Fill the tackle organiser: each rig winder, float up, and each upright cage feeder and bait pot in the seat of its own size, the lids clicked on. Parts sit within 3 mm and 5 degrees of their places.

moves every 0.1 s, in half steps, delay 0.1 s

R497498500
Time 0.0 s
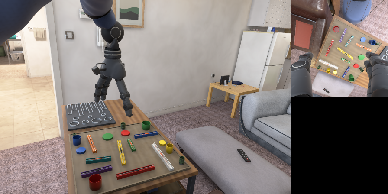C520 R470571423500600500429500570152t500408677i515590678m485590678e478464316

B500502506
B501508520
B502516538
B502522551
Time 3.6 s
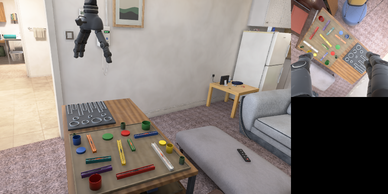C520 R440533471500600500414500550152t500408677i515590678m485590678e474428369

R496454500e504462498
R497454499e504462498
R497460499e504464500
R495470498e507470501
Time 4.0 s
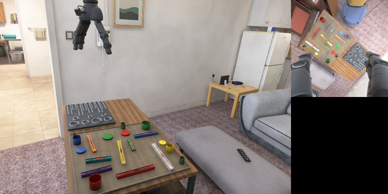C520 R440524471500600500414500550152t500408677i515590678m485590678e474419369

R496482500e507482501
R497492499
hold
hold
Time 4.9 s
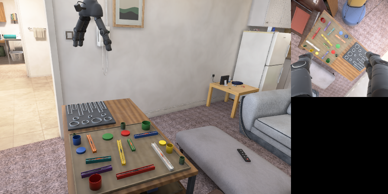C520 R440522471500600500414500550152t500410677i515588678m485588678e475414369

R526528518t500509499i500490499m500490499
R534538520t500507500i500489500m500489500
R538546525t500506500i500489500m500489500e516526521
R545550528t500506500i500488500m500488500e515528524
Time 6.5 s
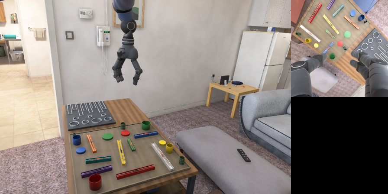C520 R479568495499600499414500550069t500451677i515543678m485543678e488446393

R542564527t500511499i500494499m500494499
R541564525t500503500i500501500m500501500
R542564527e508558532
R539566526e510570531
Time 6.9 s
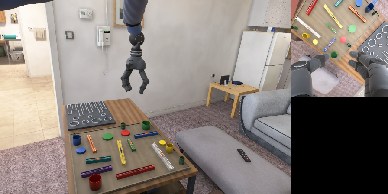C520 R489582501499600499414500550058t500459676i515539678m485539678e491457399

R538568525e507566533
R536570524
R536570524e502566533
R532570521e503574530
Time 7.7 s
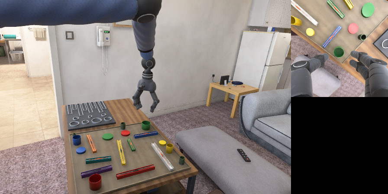C520 R505614511499600499414500550064t500456677i515542678m485542678e491482413

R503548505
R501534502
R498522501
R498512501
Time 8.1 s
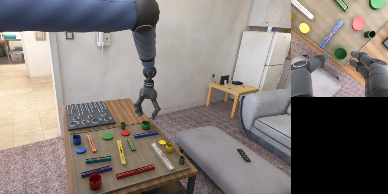C520 R507625512499600500414500550064t500456677i515542678m485542678e491490416

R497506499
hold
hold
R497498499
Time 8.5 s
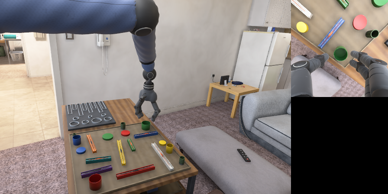C520 R507628513500600500414500550064t500456677i515542678m485542678e491491416

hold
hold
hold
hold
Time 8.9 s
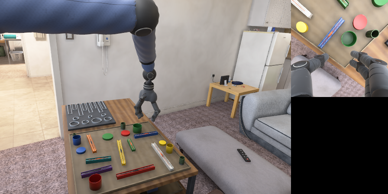C520 R507628513500600500414500550064t500456677i515542678m485542678e491491416

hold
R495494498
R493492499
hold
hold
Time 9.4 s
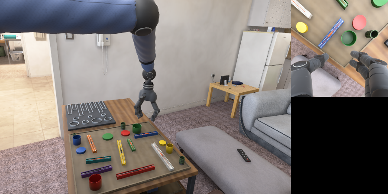C520 R506628513500600500414500550064t500456677i515542678m485542678e491491416

R496496497
R490494494
R481490490e501496497
R465492478e502494492
R451494469500498500500
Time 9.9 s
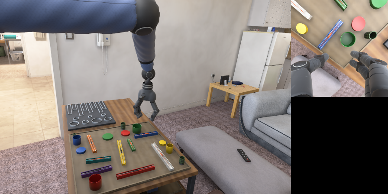C520 R505627512500600500414500550064t500456677i515542678m485542678e491490415

R445504466
R449512469
R463518479498498501500
R482520492
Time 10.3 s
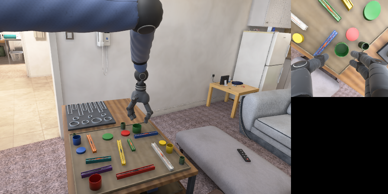C520 R495628505500600500413500550064t500456677i515542678m485542678e493490409

R492516498
R496508497
R497500499
R497498499
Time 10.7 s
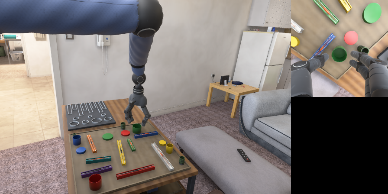C520 R493632504500600499413500549064t500456677i515542678m485542678e493492409

hold
hold
R499506498
R501516497
R501522497
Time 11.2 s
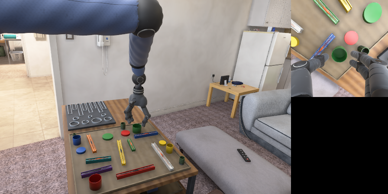C520 R493633504500600500413500549064t500456677i515542678m485542678e493492410

R499522498t500504500i500496500m500496500
R497518499t500505500i500495500m500495500e498510513
R497514499t500505500i500495500m500495500e497512511
R497508499t500505500i500495500m500495500e498510508
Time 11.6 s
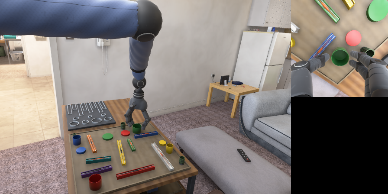C520 R493638504500600499413500549058t500459677i515540678m485540678e493495411

R498506496t500505500i500495500m500495500
Rt500505500i500495500m500495500
Rt500501500i500495500m500499500
Rt500504499i500498499m500497499
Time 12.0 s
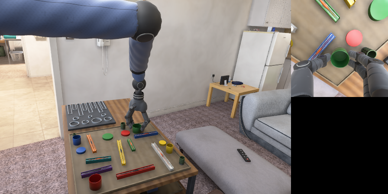C520 R493640504500600500413500549049t500464677i515535678m485535678e493495411

Rt500509498i500495499m500494499
Rt500512497i500493498m500492498
Ri500492498
R497494499t500512497i500491498m500491498
R497484499t500511497
R496470500502498499500
R484454504500494500500
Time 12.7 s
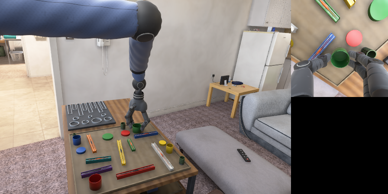C520 R493639504500600500413500549047t500465676i515534678m485535678e493495411

R469444510500492500500
R443448520499488498500
R421460527497486499500e487482534
R405474534498484501500e479484550
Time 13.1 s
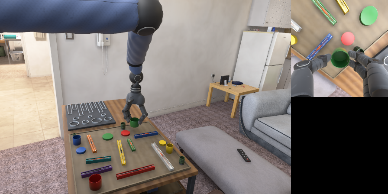C520 R487630505500600500410500543046t500465676i515534678m485535678e493490411

R400486534498484501500
R397496533498484501500
R400496534498484501500
R398500530498484501500e473504558
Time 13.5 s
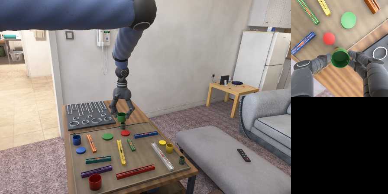C520 R467626513500600499406501533046t500465676i515534678m485535678e488487421

R399498532501484502500e469502560
R397498533501484502500
R404500532499484503500
R415502528498486501500
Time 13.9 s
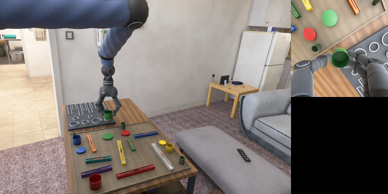C520 R446627520500600499402500521046t500465676i515534678m485535678e482487433

R432502521500488500500e469506547
R449504514
R466504509501496502500
R484504504
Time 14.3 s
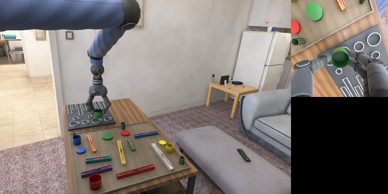C520 R431628524500600498401500513046t500465676i515534678m485535678e476489443

R494508501
R497506499
R497502499
hold
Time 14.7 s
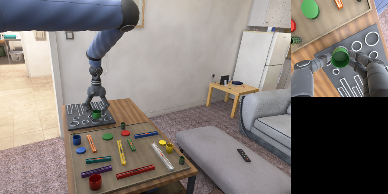C520 R429630525499600498401499512046t500465676i515534678m485535678e475490444

R497498499
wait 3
R496506500
R493514504
R492518507
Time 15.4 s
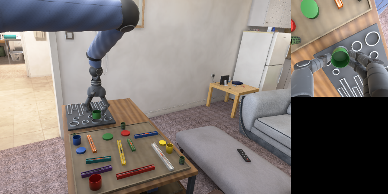C520 R429631525499600498401499512046t500465676i515534678m485535678e475491444

R492514507
R495510503502500499500
R498506501
R497506499
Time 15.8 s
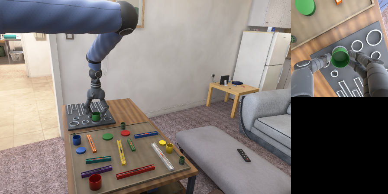C520 R428634527499600498401500512046t500465676i515534678m485535678e474493446

R497510499
R497512499
R497510499
R497506499
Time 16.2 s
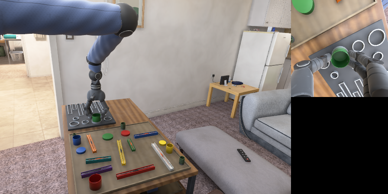C520 R428637527499600499401499512046t500465676i515534678m485535678e473495446

hold
hold
hold
R498496496
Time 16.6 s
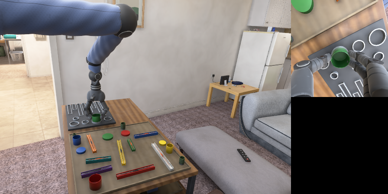C520 R428638527500600499401500512046t500466676i515534678m485535678e473496447

R498490496
R499486498
R497482499
R497480499e500488500
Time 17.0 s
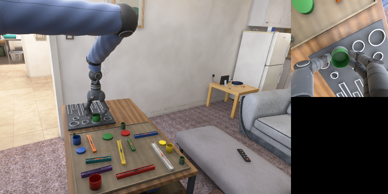C520 R428636527500600499401500512046t500466676i515534678m485535678e474495446

R497482499
R496488500
hold
hold
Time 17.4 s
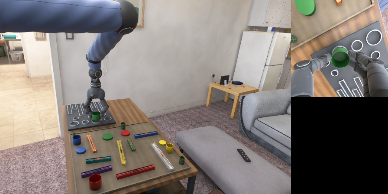C520 R428634527499600499401500512046t500466676i515534678m485535678e474492446

hold
hold
R500502500501500502500
R500508500505500504500
R499512498
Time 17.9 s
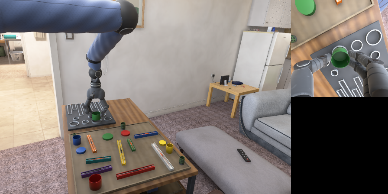C520 R428634527499600499401499512046t500466676i515534678m485535678e474493446

R496512497
R496512500
R497510499
R497506499
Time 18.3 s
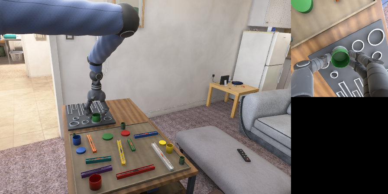C520 R428637527497600501401497512046t500466676i515534678m485535678e475495445

hold
hold
hold
Rt500505499i500495499m500495499
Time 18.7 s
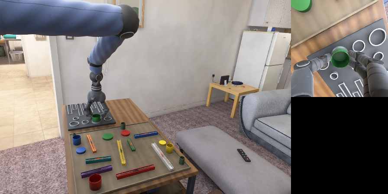C520 R428638527497600501401497512046t500466676i515534678m485535678e475496445

Rt500501500i500499500m500499500
Rt500499500i500502500m500502500
Rt500498500i500503500m500503500
Rt500497500i500504500m500504500
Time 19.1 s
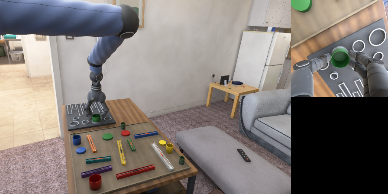C520 R428638527497600501401497512049t500464676i515535678m485536678e475496445

Rt500496500i500504500m500504500
Rt500496500m500502500
hold
hold
